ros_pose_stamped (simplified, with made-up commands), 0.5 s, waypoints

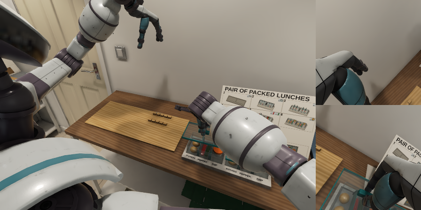R 665 -123 145, 4 0 -100, 98 17 4, 1, tips 21 43 153, 24 71 156, 9 56 78. L 719 240 488, 0 0 -100, -100 0 0, 119, tips 22 14 152, 30 -130 154, 6 -130 154. Base. Camera 88 -388 716, 59 57 -57, 66 -75 -6
right_pose: {position: {x: 0.6652, y: -0.1227, z: 0.1450}, orientation: {x: 0.643, y: 0.766, z: 0.013, w: 0.015}}
right_gripper: {position: 0.0006}
right_thumb: {thumb_x: 0.0211, thumb_y: 0.0427, thumb_z: 0.1535}
right_index: {index_x: 0.0243, index_y: 0.0712, index_z: 0.1555}
right_middle: {middle_x: 0.0089, middle_y: 0.0563, middle_z: 0.0782}
left_pose: {position: {x: 0.7193, y: 0.2397, z: 0.4879}, orientation: {x: -0.707, y: 0.707, z: 0.000, w: 0.001}}
left_gripper: {position: 0.1190}
left_thumb: {thumb_x: 0.0215, thumb_y: 0.0136, thumb_z: 0.1519}
left_index: {index_x: 0.0299, index_y: -0.1296, index_z: 0.1536}
left_middle: {middle_x: 0.0058, middle_y: -0.1301, middle_z: 0.1545}
base: {forward: 0.0000, left: 0.0000, turn_left: 0.000}

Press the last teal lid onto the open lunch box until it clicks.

right_pose: {position: {x: 0.6659, y: -0.1460, z: 0.1106}, orientation: {x: 0.646, y: 0.763, z: 0.013, w: 0.013}}
right_gripper: {position: 0.0005}
right_thumb: {thumb_x: 0.0241, thumb_y: 0.0577, thumb_z: 0.1485}
right_index: {index_x: 0.0271, index_y: 0.0560, index_z: 0.1496}
right_middle: {middle_x: 0.0089, middle_y: 0.0563, middle_z: 0.0781}
left_pose: {position: {x: 0.7195, y: 0.2400, z: 0.4877}, orientation: {x: -0.707, y: 0.707, z: 0.001, w: 0.001}}
base: {forward: -0.0001, left: 0.0000, turn_left: 0.000}
